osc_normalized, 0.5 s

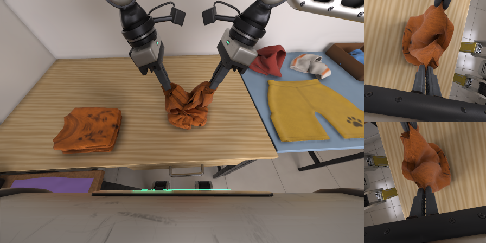R 393 -92 986, -9 31 -95, 100 0 -10, 4. L 392 46 985, -8 -31 -95, -99 -2 10, 4. Base. Head 0 58. Camera 109 0 1232, 53 0 -85, 0 -100 0

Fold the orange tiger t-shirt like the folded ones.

[0.204, 0.000, 0.140, 0.002, 0.009, 0.007, 1.00, 0.210, 0.004, 0.139, 0.001, 0.013, -0.019, 0.88, 0.000, 0.000, 0.000, 0.000, 0.000]
